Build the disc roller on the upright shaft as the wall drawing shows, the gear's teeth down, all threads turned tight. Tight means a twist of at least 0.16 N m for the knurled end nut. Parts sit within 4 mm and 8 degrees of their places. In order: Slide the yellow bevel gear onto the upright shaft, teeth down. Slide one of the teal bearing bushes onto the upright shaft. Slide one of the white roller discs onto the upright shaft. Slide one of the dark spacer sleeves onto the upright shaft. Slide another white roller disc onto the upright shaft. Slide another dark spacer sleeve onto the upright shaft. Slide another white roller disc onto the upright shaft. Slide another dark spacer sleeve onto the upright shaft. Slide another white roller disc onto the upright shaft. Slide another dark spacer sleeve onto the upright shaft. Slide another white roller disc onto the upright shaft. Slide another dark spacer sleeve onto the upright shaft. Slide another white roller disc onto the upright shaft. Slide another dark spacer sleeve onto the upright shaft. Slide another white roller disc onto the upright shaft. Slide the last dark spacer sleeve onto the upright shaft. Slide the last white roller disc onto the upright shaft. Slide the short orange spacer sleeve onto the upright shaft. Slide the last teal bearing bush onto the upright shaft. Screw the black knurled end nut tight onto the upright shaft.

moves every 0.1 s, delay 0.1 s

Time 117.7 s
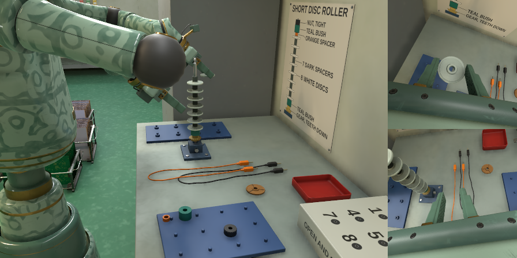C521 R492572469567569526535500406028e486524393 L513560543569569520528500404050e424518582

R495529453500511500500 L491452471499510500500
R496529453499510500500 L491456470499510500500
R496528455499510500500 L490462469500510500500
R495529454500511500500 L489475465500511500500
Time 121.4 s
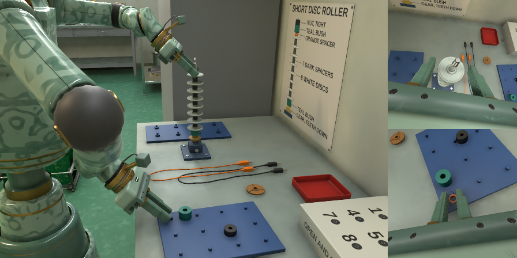C521 R486618414572569499498500400016e465537360 L502554511572569499498500400063e432514576

R500490501 L499499500
R501481505500499500500e503490497 L495496500
R502472511500498500500e505487498 L491493501
R503466521500496500500 L484490503
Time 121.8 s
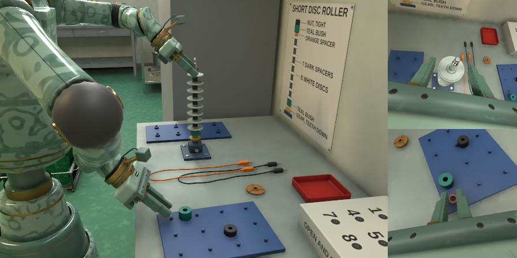C521 R487613415572569499499500400016e465535359 L502554510572569498498500400063e432514576

R505464531500495500500 L478490507500499500500
R507464536500494500500 L479498518500496500500
R508465538500493500500 L484509529500494500500
R508465540500493499500e520492523 L488518538500492501500
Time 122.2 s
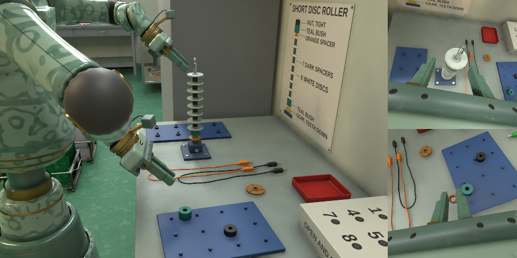C521 R489598427572570505506500400016e470531361 L494551514572569500500500400063e427512581

R508464540500493499500 L492523543500491501500
R508464541500493500500 L494525545500491500500
R507465540500493500500 L494525544500491500500
R506464539500492500500 L493525545501491500500
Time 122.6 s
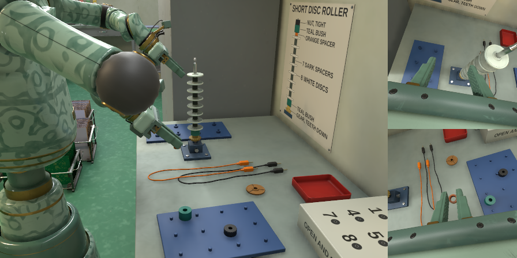C521 R492582444571570513518500402016e478527372 L490560532571570509513500401063e414516589

R505464537500492500500 L493525544501491500500
R505464537500493500500e515478529 L493524543500491500500
R506464538500493500500e513477530 L494522540500492500500
R506464539501493500500e510477529 L495517530500494500500
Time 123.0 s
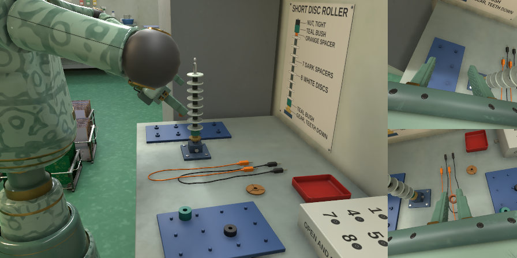C521 R495566461569570520529500404016e485519385 L487571552569570519526500404063e402520594

R506464539501493500500 L497510518500496500500
R506464538500492500500 L498504508
R506464538500492500500 L499501502
R506465539501493500500
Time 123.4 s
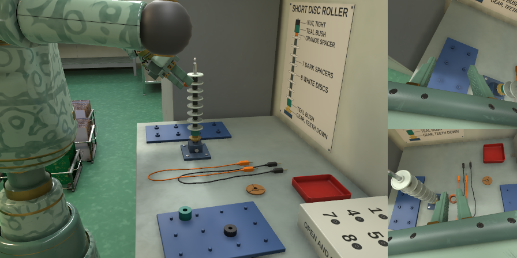C521 R498551478566570528539499408016e489509397 L486576561568570523533500405063e398521596

R506466539501492500500
R506473539501491500500
R506481539501491499500
R505493536500492499500
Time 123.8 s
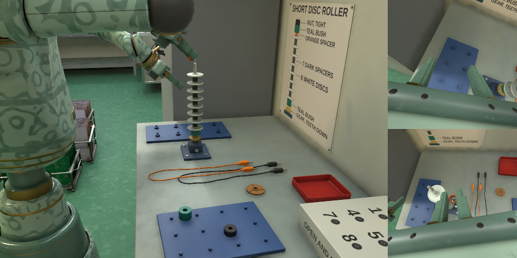C521 R501537496562570536550500414016e490502408 L486576561568570523533500405063e398521596

R504503531500493500500
R503506521501495500500
R502505511
R501503504
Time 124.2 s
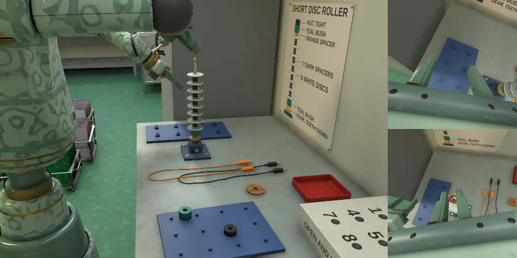C521 R503536510558570542559500419016e489504417 L486576561568570523533500405063e398521596

hold
hold
hold
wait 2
R499500498
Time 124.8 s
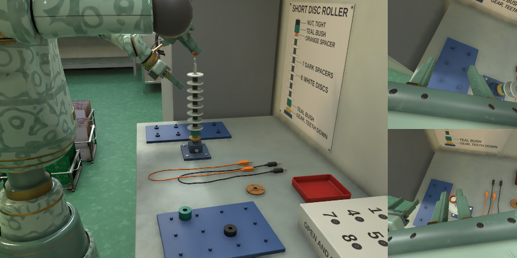C521 R503537511558570543559500419016e489505418 L486576561568570523533500405063e398521596

hold
hold
R500499500
hold
hold
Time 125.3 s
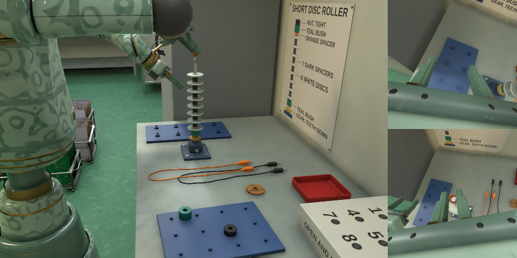C521 R503537510558570542559500419016e489505418 L486576561568570523533500405063e398521596

R499502500
R499504500
R500507500
R500510500
R499513500
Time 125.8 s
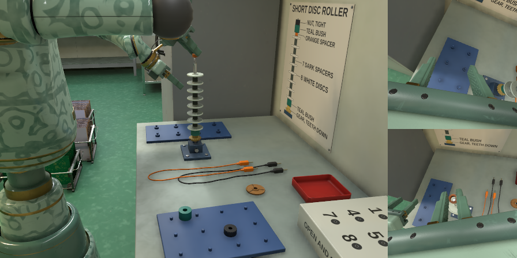C521 R503539510558570542559500419016e489506418 L486576561568570523533500405063e398521596

R499515500
R499517500
R499519500
R500515500
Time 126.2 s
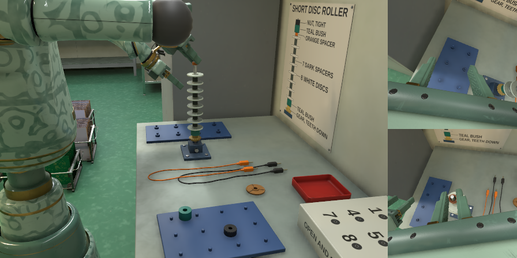C521 R503546510558570542559500419016e489510418 L486576561568570523533500405063e398521596

R499509500500500499512
R499503500
R499500500500500500500
R500500499
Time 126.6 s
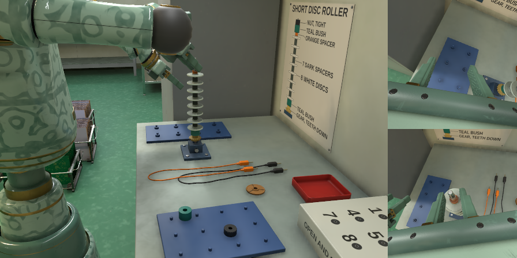C521 R503550511558569542559500419028e489513418 L486576561568570523533500405063e398521596

hold
hold
R499498500
R496496497
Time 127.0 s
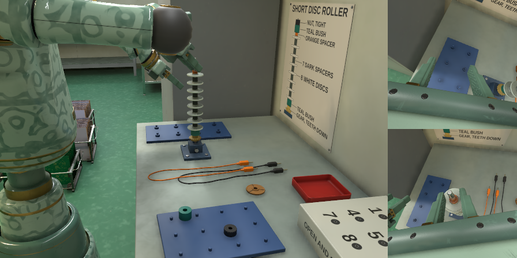C521 R503550510558569542559500419028e489513418 L486576561568570523533500405063e398521596

R492493494
R487490486500501500500
R483491478500502500500
R486502470500504500500
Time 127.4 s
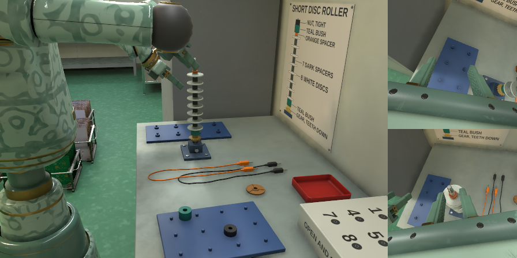C521 R500548507558569542559500419028e489511416 L486576561568570523533500405063e398521596

R492515463500507500514
R497525457500509500500
R501530455500510500500
R502532455499510501500
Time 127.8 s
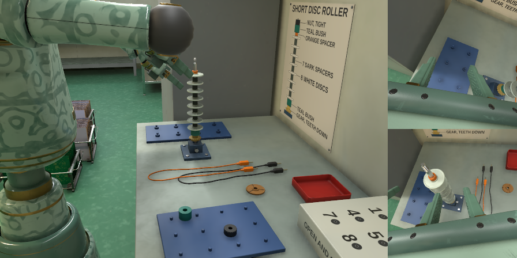C521 R495553492562569537551500414042e489513406 L486576561568570523533500405063e398521596

R501532455499510501500
R502532454500511500500
R502532455500511500500
R501532455499510500500
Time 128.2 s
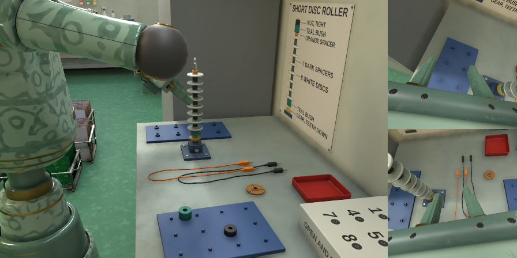C521 R496567472567569527537501407042e487521391 L486576561568570523533500405063e398521596

R501532455499510500500
R501532454500510500500
R501530455500510500500
R501531455499510500500
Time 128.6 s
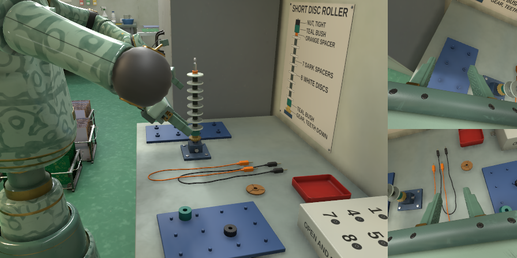C521 R497581452570569516522500402042e480528376 L486576561568570523533500405063e398521596

R501532455499510500500
R501531455500510500500
R501530457500509500500
R500529461500507500500
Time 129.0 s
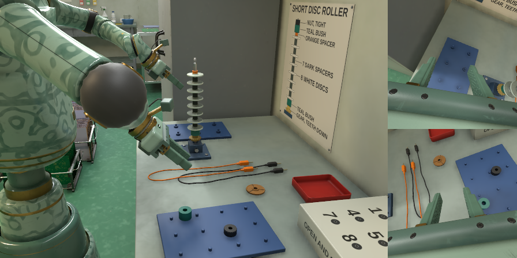C521 R498595432572570505507500400042e472531364 L486576561568570523533500405063e398521596

R499527466500504500500
R498521476500502500500
R498513485
R499506493
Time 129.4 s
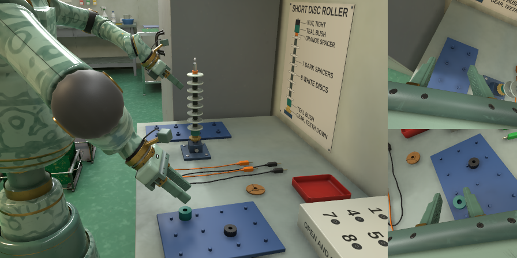C521 R498606418572569500499500400042e466532357 L486576561568570523533500405063e398521596

hold
hold
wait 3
R500499501
hold
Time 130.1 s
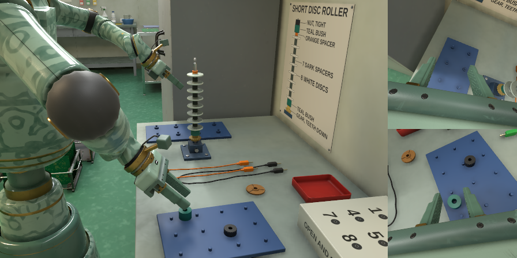C521 R497608416572570500499500400042e465532356 L486576561568570523533500405063e398521596

hold
hold
R500504501
R500510501
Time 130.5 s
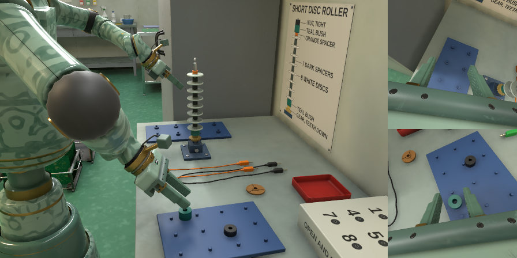C521 R498608416572570500499500400042e465532356 L486576561568570523533500405063e398521596

R499515500
R499518500e504507509
R499515500
R500509501
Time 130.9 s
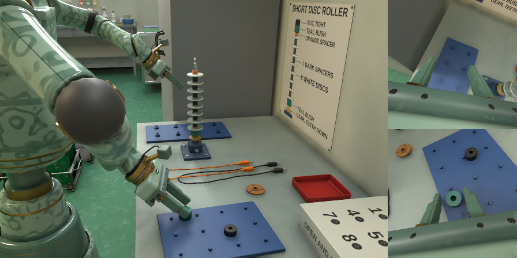C521 R498615417572569499499500400042e466534359 L486576561568570523533500405063e398521596

R499505500
hold
hold
R500499500500500500485
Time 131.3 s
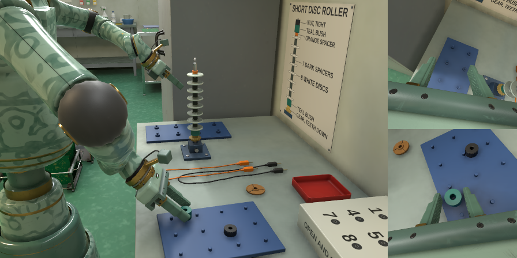C521 R498617417572570499499500400042e466536360 L486576561568570523533500405063e398521596

hold
hold
hold
R500499500500500500495
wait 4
R499495500
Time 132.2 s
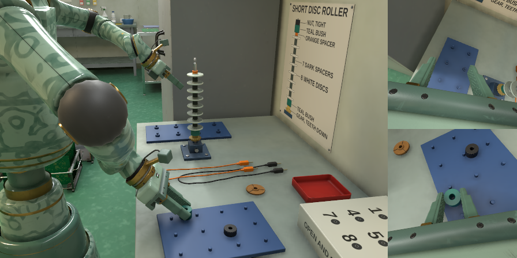C521 R498617417572570499499500400030e466536360 L486576561568570523533500405063e398521596

R499489501
R500479505500499500500
R501470512500497500500
R502464523500496500500
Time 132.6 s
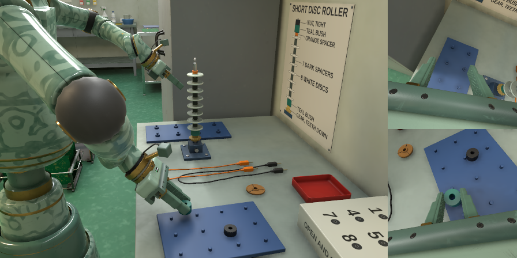C521 R498612418572570500500500400030e466534359 L486576561568570523533500405063e398521596

R503461533500494499500
R503460539500493499500e517492517
R503461541500492500500
R503462541500492500500
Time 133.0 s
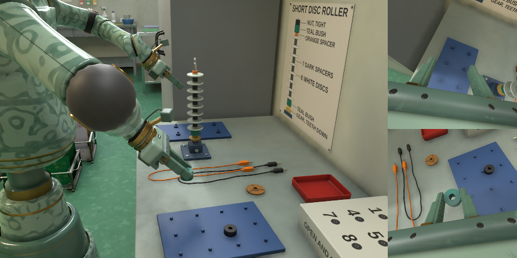C521 R498595431572569506509500400030e471530362 L486576561568570523533500405063e398521596

R502461542500492500500
R502461542500492500500
R502461541500493500500
R503461541500493500500e519481531
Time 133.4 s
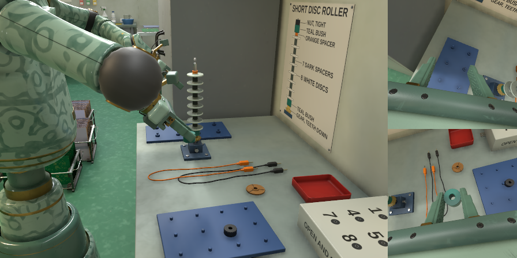C521 R500578449570570515521500402030e479525373 L486576561568570523533500405063e398521596

R503461541500492500500e517477532
R502460541500492500500
R502460541501492500500
R501461541501492500500
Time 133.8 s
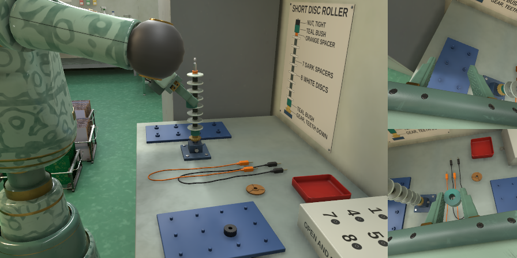C521 R501561467568570523532500405030e487516387 L486576561568570523533500405063e398521596

R502461541500492500500
R502461541500492500500
R501463541500492500500
R501468541500491499500
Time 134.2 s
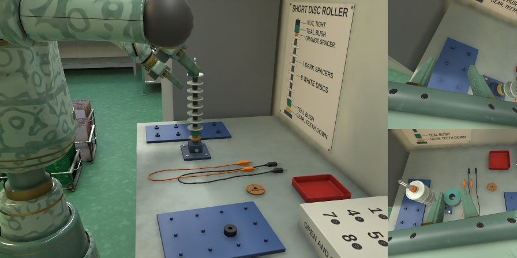C521 R502544485565570531543500410030e490506401 L486576561568570523533500405063e398521596

R501477542501490499500
R501490538501491500500
R502501534501492500500
R501505523
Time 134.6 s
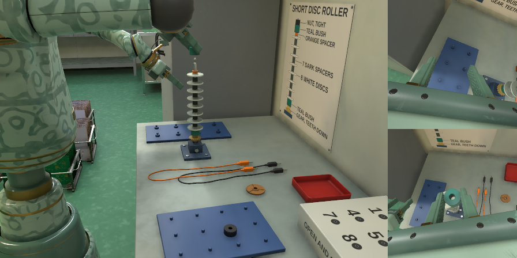C521 R502534503560570539555500417030e490502413 L486576561568570523533500405063e398521596

R500505512501498499500
R500503504
hold
R500500500
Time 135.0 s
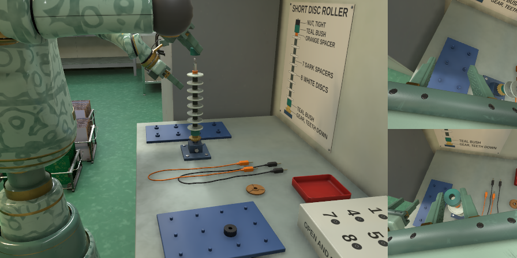C521 R503536511558569542559500419030e489505418 L486576561568570523533500405063e398521596

hold
hold
R499501499
R499502499
R499505499
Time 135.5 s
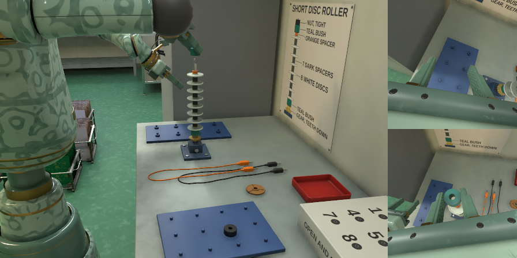C521 R503536511558569543559500419030e489505418 L486576561568570523533500405063e398521596

R499508499
R499511499
R499513499
R500515499
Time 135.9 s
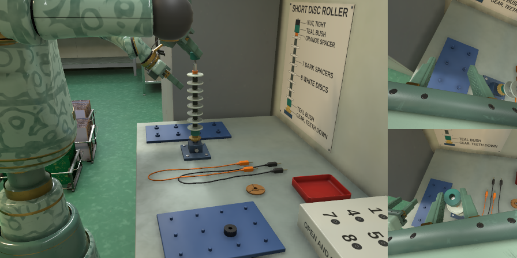C521 R503540510558569543559500419030e489507418 L486576561568570523533500405063e398521596

R500516500
R499513500
R499508500500500500512
hold
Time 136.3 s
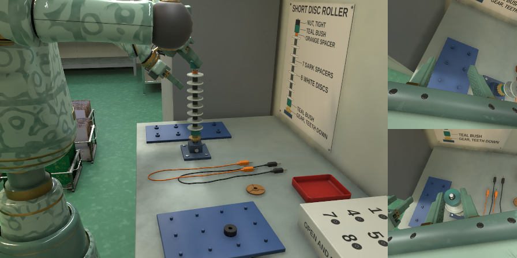C521 R503546510559569542559500419030e489511418 L486576561568570523533500405063e398521596

hold
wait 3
R499499499
R496496497
R492493493
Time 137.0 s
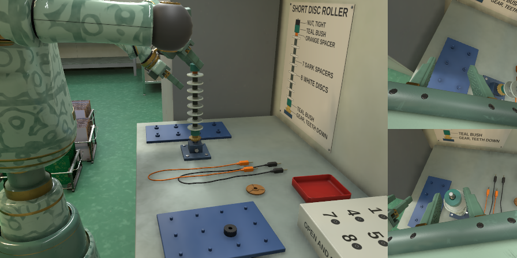C521 R503547510558569542559500419042e489512418 L486576561568570523533500405063e398521596

R487491486499500501500
R485492477499499502500
R491503468497499504500
R500516461495499507497
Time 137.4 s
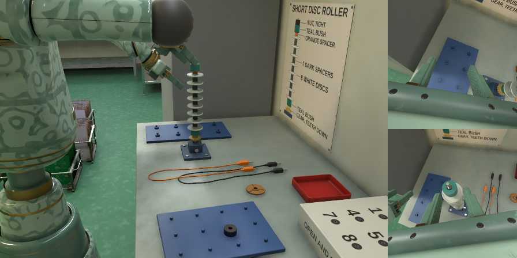C521 R498544504557570542559500420042e490509413 L486576561568570523533500405063e398521596

R507525456494498509500
R511529454493498509500
R512530454492498509500
R512531454492498509500
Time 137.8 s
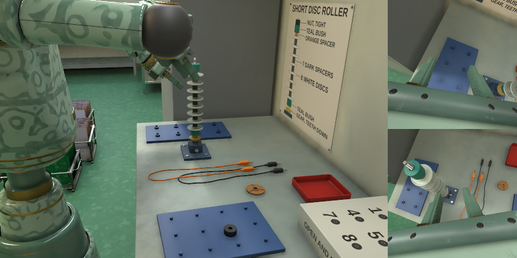C521 R500554486548580537562500421039e489512395 L486576561568570523533500405063e398521596

R512531453493499509500
R512530453493499509500
R512530453492498509500
R511530453492498508500
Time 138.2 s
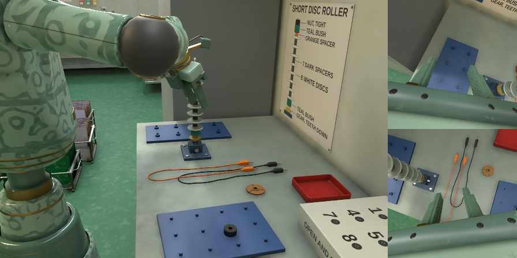C521 R505567465535589529564500423039e483516377 L486576561568570523533500405063e398521596

R512529453492498508500
R512529453492498509500
R511530453492498509500
R511529453492498508500
